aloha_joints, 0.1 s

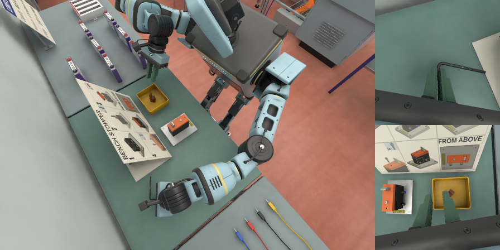R joints 152 41 -84 124 -84 93 80, 447 -137 214, 47 4 -88, 8 -100 -1, 20. L joints 123 27 -85 46 -81 69 -23, 758 233 54, 36 -33 -87, -66 -75 2, 4. Torso joints 347. Base. Camera 671 345 810, -28 -31 -91, -73 68 -1
[2.143, 0.465, -1.478, 0.801, -1.415, 1.200, -0.406, 0.04, 2.658, 0.710, -1.474, 2.159, -1.460, 1.615, 1.388, 0.18, 0.347, 0.000, 0.000, 0.000]

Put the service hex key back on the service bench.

[2.114, 0.421, -1.497, 0.731, -1.446, 1.152, -0.382, 0.00, 2.658, 0.710, -1.473, 2.159, -1.459, 1.614, 1.388, 0.18, 0.347, 0.000, 0.000, 0.000]
